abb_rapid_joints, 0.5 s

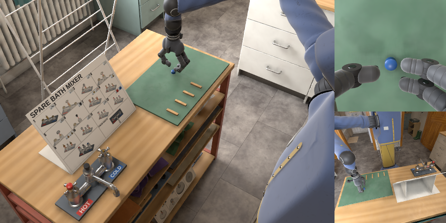R joints 111 51 -128 92 -69 12 -48, 797 -485 45, -1 0 -100, -100 7 1, 27, tips 0 -26 159, 15 24 160, -15 24 160. Torso joints 689. Base. Camera 175 694 1192, 33 -58 -74, -88 -48 -1
MoveAbsJ [111.3,51.1,-128.0,91.6,-68.9,12.5,-47.8], vmax, fine, tool0;
g_MoveTo 27.2;
Set_thumb [0.0,-26.0,158.9];
Set_index [15.2,23.7,160.4];
Set_middle [-15.2,23.8,160.2];
Set_torso [689.3];
Set_base [0.0,0.0,0.0];

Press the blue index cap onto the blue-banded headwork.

MoveAbsJ [111.3,51.0,-128.0,91.5,-68.9,12.5,-47.7], vmax, fine, tool0;
Set_thumb [0.0,-26.2,158.9];
Set_index [15.2,23.6,160.5];
Set_middle [-15.2,24.1,160.3];
